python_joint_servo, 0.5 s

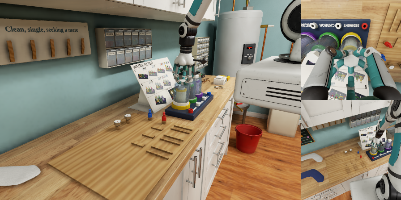R joints 18 31 111 0 32 -65, 555 -161 185, 10 -4 -99, 68 73 4, 34, tips 0 -24 145, 23 -8 145, 15 20 146, -15 21 146, -23 -8 146. Torso joints 889. Base. Camera 20 645 416, 66 -68 -33, -72 -69 -3
arm.servo_j([0.315, 0.534, 1.944, -0.007, 0.558, -1.134])
arm.gripper.move(0.034)
arm.move_thumb(0.000, -0.024, 0.145)
arm.move_index(0.023, -0.008, 0.145)
arm.move_middle(0.015, 0.020, 0.146)
arm.move_ring(-0.015, 0.021, 0.146)
arm.move_little(-0.023, -0.008, 0.146)
torso.move(0.889)
base.move(0.000, 0.000, 0.000)

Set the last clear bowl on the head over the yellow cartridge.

arm.servo_j([0.316, 0.567, 1.886, 0.000, 0.630, -1.141])
arm.gripper.move(0.019)
arm.move_thumb(0.001, -0.005, 0.134)
arm.move_index(-0.003, 0.001, 0.129)
arm.move_middle(-0.003, -0.003, 0.128)
arm.move_ring(-0.001, -0.009, 0.126)
arm.move_little(0.008, 0.008, 0.123)
